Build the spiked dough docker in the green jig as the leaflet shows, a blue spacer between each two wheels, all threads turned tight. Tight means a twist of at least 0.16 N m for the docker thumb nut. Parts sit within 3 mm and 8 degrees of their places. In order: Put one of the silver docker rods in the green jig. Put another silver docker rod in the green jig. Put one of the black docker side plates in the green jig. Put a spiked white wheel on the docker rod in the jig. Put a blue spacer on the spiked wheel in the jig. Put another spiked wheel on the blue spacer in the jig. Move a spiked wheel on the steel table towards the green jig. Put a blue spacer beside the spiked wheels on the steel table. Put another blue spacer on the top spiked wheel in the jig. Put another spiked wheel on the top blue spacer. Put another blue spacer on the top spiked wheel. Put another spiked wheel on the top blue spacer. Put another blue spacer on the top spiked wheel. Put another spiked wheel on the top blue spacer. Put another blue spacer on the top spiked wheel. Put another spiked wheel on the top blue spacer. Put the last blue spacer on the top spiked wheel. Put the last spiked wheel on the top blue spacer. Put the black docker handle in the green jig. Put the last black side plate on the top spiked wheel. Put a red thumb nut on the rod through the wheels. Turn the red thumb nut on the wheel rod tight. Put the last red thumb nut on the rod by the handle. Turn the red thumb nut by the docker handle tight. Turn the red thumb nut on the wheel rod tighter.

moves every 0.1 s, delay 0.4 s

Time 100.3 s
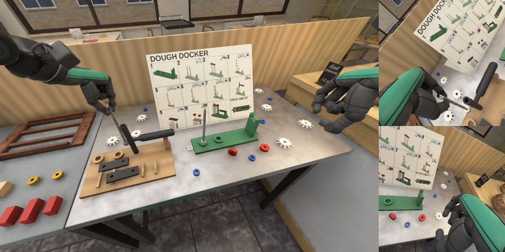C543 R566550305484599505531500595016t517525606i517568608m506544574r490540566l479540559e625534226 L445556333500600499472499404000t515464624i517446626m506455562r490458556l478459551e376530256 E508528

L549499526
L551499522e539491536
L553499515e540488531
L553498505
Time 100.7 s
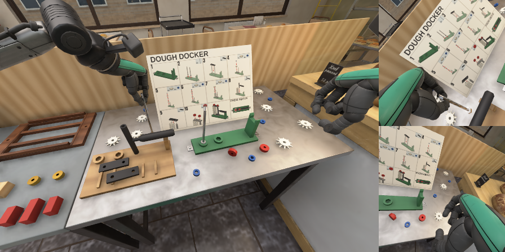C543 R566550305484599505531500595016t517525606i517568608m506544574r490540566l479540559e625534226 L466557344500600499471499404000t515464624i517446626m506455562r490458556l478459551e389526276 E508528

L553497493
L552498483
L550499477
R500500499 L548499475e536491512
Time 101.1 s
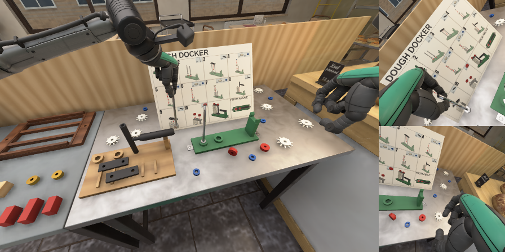C544 R565549305484599505531500595016t517525606i517568608m506544574r490540566l479540559e625534226 L489556350500600499471499404000t515464624i517446626m506455562r490458556l478459551e405521289 E508528

L546499475e535489509
L537502480
L525508486
L513509493
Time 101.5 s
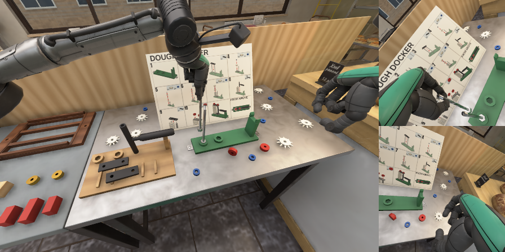C544 R565549305484599505531500595016t517525606i517568608m506544574r490540566l479540559e625534226 L510556342500600500471500404000t515464624i517446626m506455562r490458556l478459551e421519296 E508528

hold
L500500499
hold
hold
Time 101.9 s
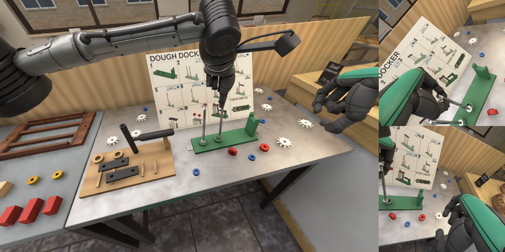C544 R566550305484599505531500595016t517525606i517568608m506544574r490540566l479540559e625534226 L522558336500600500471500404000t515464624i517446626m506455562r490458556l478459551e430518298 E508528

L502501502
L504503505
L504504506
L504503505
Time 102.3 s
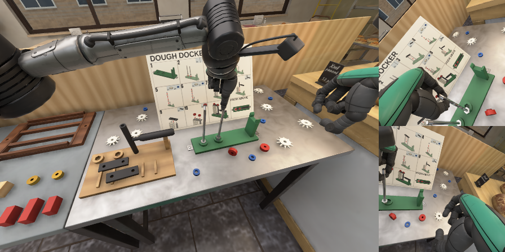C544 R566550305484599505531500595016t517525606i517568608m506544574r490540566l479540559e625534226 L522558336501600500471500404000t515464624i517446626m506455562r490458556l478459551e430518298 E508528

L502502503
hold
hold
hold
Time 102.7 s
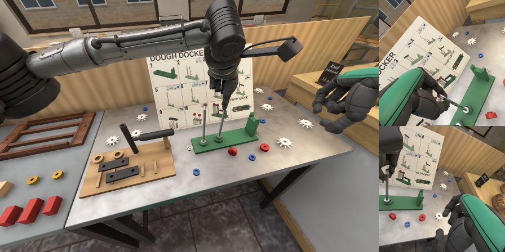C544 R566550305484599505531500595016t517525606i517568608m506544574r490540566l479540559e625534226 L524560338501600500471500404000t515464624i517446626m506455562r490458556l478459551e432519299 E508528

hold
L499499501
L498499502
hold
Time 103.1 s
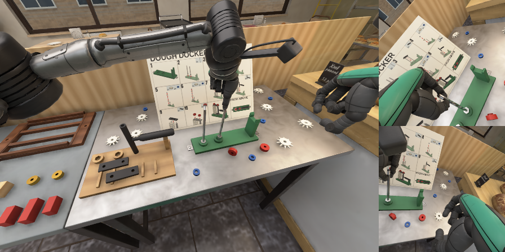C544 R566550305484599505531500595016t517525606i517568608m506544574r490540566l479540559e625534226 L524560338501600500471500404000t515464624i517446626m506455562r490458556l478459551e432519299 E508528

hold
hold
hold
hold
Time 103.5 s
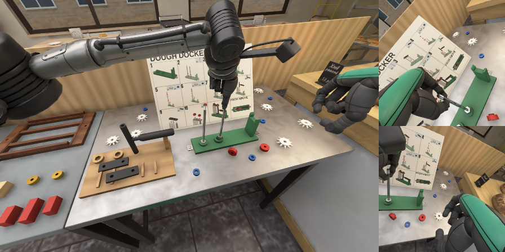C544 R566550305484599505531500595016t517525606i517568608m506544574r490540566l479540559e625534226 L524560339501600500471500404000t515464624i517446626m506455562r490458556l478459551e432519299 E508528

L499499501
L498500502
L498500501
hold
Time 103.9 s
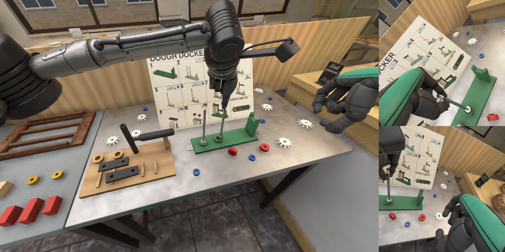C544 R566550305484599505531500595016t517525606i517568608m506544574r490540566l479540559e625534226 L524560339501600500471500404000t515464624i517446626m506455562r490458556l478459551e432519299 E508528

hold
hold
hold
L501499499
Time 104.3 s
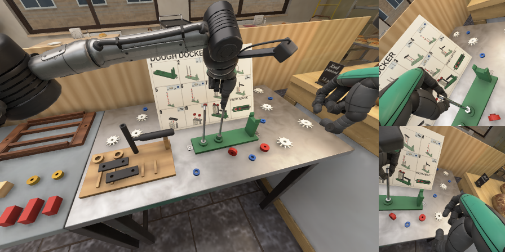C544 R566550305484599505531500595016t517525606i517568608m506544574r490540566l479540559e625534226 L523560339501600500471500404000t515464624i517446626m506455562r490458556l478459551e431519299 E508528

L502499499
hold
hold
hold
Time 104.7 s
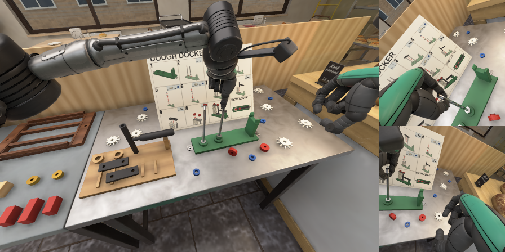C544 R566550305484599505531500595016t517525606i517568608m506544574r490540566l479540559e625534226 L523560339501600500471500404000t515464624i517446626m506455562r490458556l478459551e432519299 E508528

hold
hold
L498499500
L497499500
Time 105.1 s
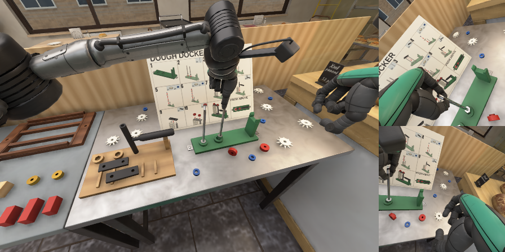C544 R566550305484599505531500595016t517525606i517568608m506544574r490540566l479540559e625534226 L524560339501600500471500404000t515464624i517446626m506455562r490458556l478459551e432519299 E508528

hold
hold
hold
hold
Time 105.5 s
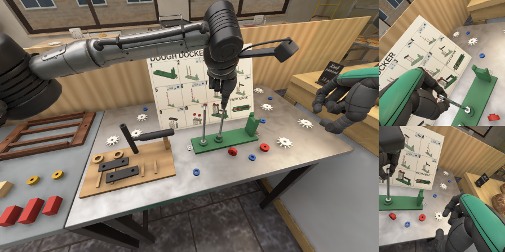C544 R566550305484599505531500595016t517525606i517568608m506544574r490540566l479540559e625534226 L523560339501600500471500404000t515464624i517446626m506455562r490458556l478459551e431519299 E508528

hold
L501500499
L502500499
hold
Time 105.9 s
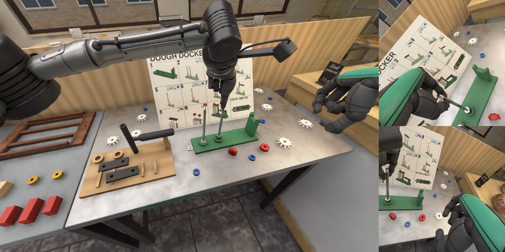C544 R566550305484599505531500595016t517525606i517568608m506544574r490540566l479540559e625534226 L523560339501600500471500404000t515464624i517446626m506455562r490458556l478459551e431519299 E508528

hold
L500499499
hold
hold
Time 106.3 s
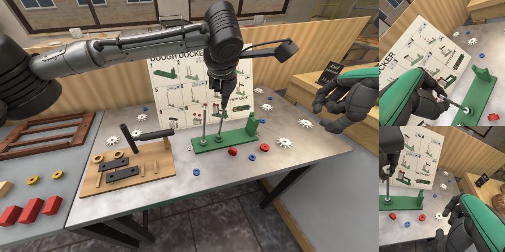C544 R566550305484599505531500595016t517525606i517568608m506544574r490540566l479540559e625534226 L523560339501600500471500404000t515464624i517446626m506455562r490458556l478459551e432520299 E508528

hold
L501499500
hold
hold
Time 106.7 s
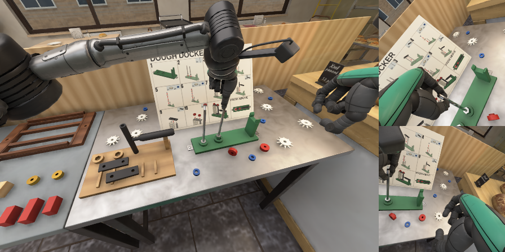C544 R566550305484599505531500595016t517525606i517568608m506544574r490540566l479540559e625534226 L524560339501600500471500404000t515464624i517446626m506455562r490458556l478459551e432520299 E508528

hold
hold
hold
hold
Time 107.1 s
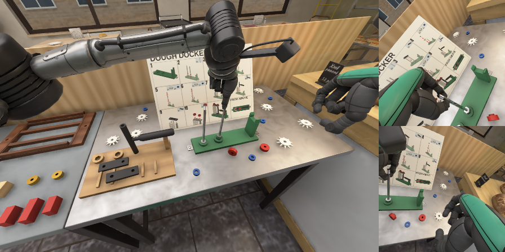C544 R566550305484599505531500595016t517525606i517568608m506544574r490540566l479540559e625534226 L524560339501600500471500404000t515464624i517446626m506455562r490458556l478459551e432519299 E508528

hold
hold
hold
hold
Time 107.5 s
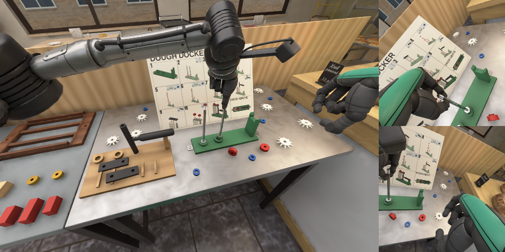C544 R566550305484599505531500595016t517525606i517568608m506544574r490540566l479540559e625534226 L524560339501600500471500404000t515464624i517446626m506455562r490458556l478459551e432519299 E508528

hold
hold
hold
hold
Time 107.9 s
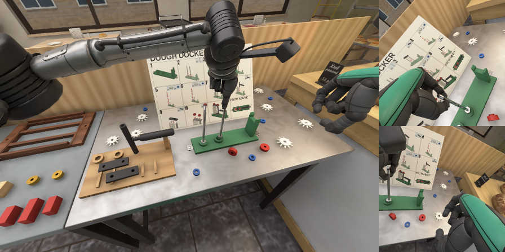C544 R566550305484599505531500595016t517525606i517568608m506544574r490540566l479540559e625534226 L524560339501600500471500404000t515464624i517446626m506455562r490458556l478459551e432519299 E508528

hold
hold
hold
hold
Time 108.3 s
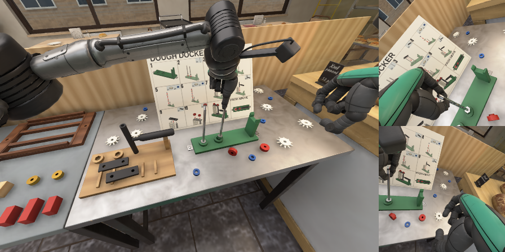C544 R566550305484599505531500595016t517525606i517568608m506544574r490540566l479540559e625534226 L524560339501600500471500404000t515464624i517446626m506455562r490458556l478459551e432519299 E508528

hold
hold
hold
hold
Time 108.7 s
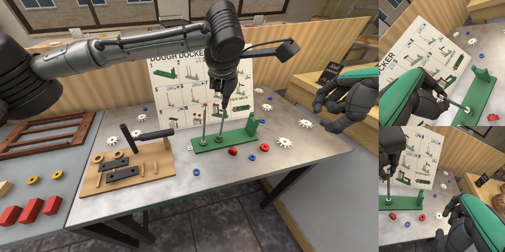C544 R566550305484599505531500595016t517525606i517568608m506544574r490540566l479540559e625534226 L524560339501600500471500404000t515464624i517446626m506455562r490458556l478459551e432519299 E508528

L499500500
hold
L499501499
hold
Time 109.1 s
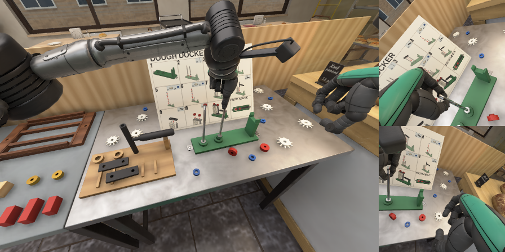C544 R566550305484599505531500595016t517525606i517568608m506544574r490540566l479540559e625534226 L524560339501600500471500404000t515464624i517446626m506455562r490458556l478459551e432519299 E508528

L500501500
L500502500
hold
hold
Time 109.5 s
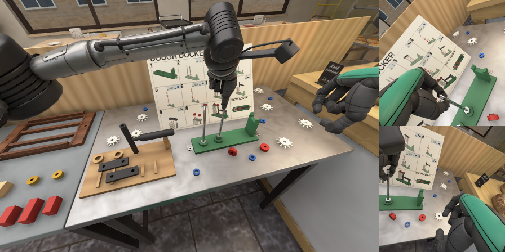C544 R566550305484599505531500595016t517525606i517568608m506544574r490540566l479540559e625534226 L524561339501600500471500404000t515464624i517446626m506455562r490458556l478459551e432520299 E508528

hold
L499500499
L498502498
L498503497
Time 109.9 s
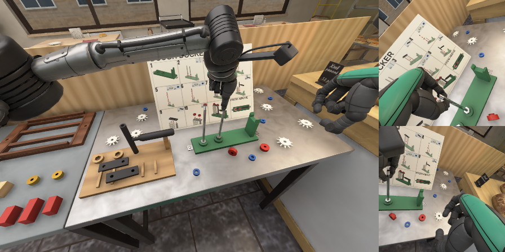C544 R566550305484599505531500595016t517525606i517568608m506544574r490540566l479540559e625534226 L524562339501600500471500404000t515464624i517446626m506455562r490458556l478459551e432520299 E508528

L498503497
L498502497
L498502497
L498501498
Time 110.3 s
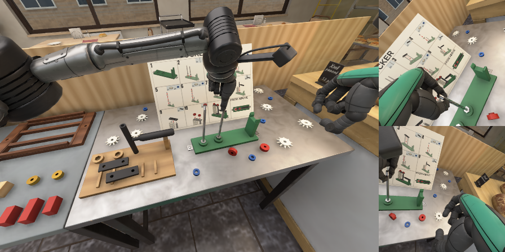C544 R566550305484599505531500595016t517525606i517568608m506544574r490540566l479540559e625534226 L523562338501600500471500404000t515464624i517446626m506455562r490458556l478459551e431520299 E508528

hold
hold
hold
Lt501495499i501505498
